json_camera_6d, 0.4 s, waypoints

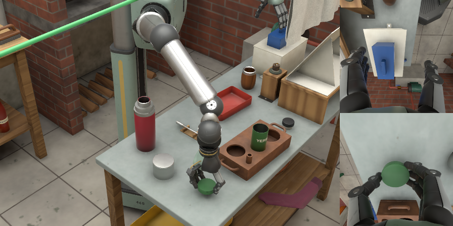R 124 245 1557, 0 80 60, -76 -38 52, 57, tips 0 -40 144, 23 25 146, 0 34 146, -23 28 147. L 464 -432 2103, 1 81 59, -69 -42 58, 126, tips 0 76 145, 23 -74 147, 0 -74 147, -23 -74 147. Base. Camera 1171, 0 -80 -60
{"right": {"position": [0.124, 0.245, 1.557], "rotation": [-0.645, 0.457, -0.613, -0.764, -0.382, 0.519], "gripper": 0.057, "thumb": [0.000, -0.040, 0.144], "index": [0.023, 0.025, 0.146], "middle": [0.000, 0.034, 0.146], "ring": [-0.023, 0.028, 0.147]}, "left": {"position": [0.464, -0.432, 2.103], "rotation": [-0.719, 0.412, -0.560, -0.695, -0.420, 0.584], "gripper": 0.126, "thumb": [0.000, 0.076, 0.145], "index": [0.023, -0.074, 0.147], "middle": [0.000, -0.074, 0.147], "ring": [-0.023, -0.074, 0.147]}, "base": [0.000, 0.000, 0.000]}

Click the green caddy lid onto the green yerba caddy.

{"right": {"position": [0.225, 0.121, 1.580], "rotation": [-0.641, 0.547, -0.538, -0.764, -0.384, 0.519], "gripper": 0.042, "thumb": [0.000, -0.009, 0.136], "index": [0.023, 0.009, 0.141], "middle": [0.000, 0.018, 0.143], "ring": [-0.023, 0.011, 0.142]}, "left": {"position": [0.464, -0.432, 2.104], "rotation": [-0.719, 0.411, -0.560, -0.695, -0.420, 0.584], "gripper": 0.126, "thumb": [0.000, 0.076, 0.145], "index": [0.023, -0.074, 0.147], "middle": [0.000, -0.074, 0.147], "ring": [-0.023, -0.074, 0.147]}, "base": [0.000, 0.000, 0.000]}
